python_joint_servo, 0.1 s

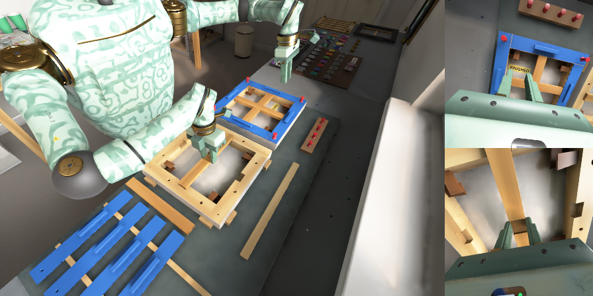R joints 86 21 -82 106 113 -119 33, 462 -46 56, 8 -1 -100, 100 -1 8, 29. L joints 96 67 -74 105 120 -112 73, 524 367 163, 22 0 -98, -1 -100 0, 26. Torso joints 255. Base. Camera 720 -350 562, -36 54 -76, 82 57 1
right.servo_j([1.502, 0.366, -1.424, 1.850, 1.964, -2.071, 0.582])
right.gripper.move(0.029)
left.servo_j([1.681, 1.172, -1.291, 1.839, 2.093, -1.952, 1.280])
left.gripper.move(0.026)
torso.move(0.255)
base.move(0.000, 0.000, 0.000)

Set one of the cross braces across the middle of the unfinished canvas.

right.servo_j([1.487, 0.354, -1.423, 1.799, 2.002, -2.064, 0.544])
right.gripper.move(0.001)
left.servo_j([1.681, 1.172, -1.291, 1.838, 2.093, -1.951, 1.278])
